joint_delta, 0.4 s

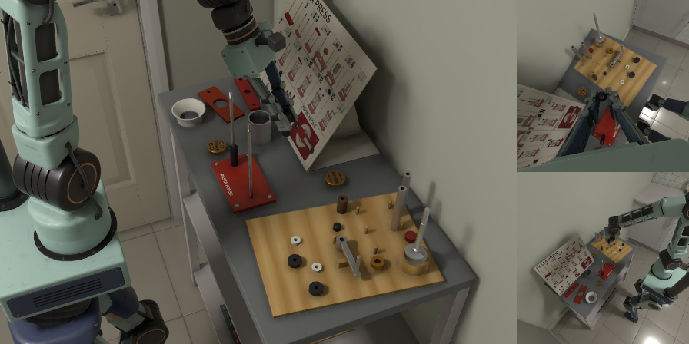R joints -41 3 -19 119 -32 51 88, 461 44 267, 32 -33 -89, -73 -68 -1, 17. Torso joints 399. Base. Camera 82 -848 1089, 24 66 -71, 94 -35 -1

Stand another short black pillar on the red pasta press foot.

R444457558506504604604492 B500500500
